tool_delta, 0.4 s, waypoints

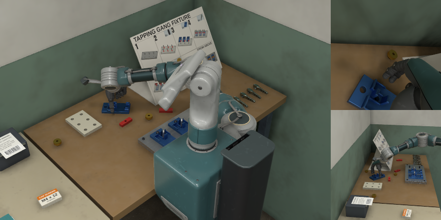R -217 1124 1460, -1 100 1, 4 -1 100, 74, tips 15 2 125, 24 91 126, 7 91 126, -10 41 66, -21 39 59. Base. Camera 1159, 0 62 78, 100 0 0

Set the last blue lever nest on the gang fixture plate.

R500500520500501500477t500511500i500490500m500486500r500500500l500500500 B500500500
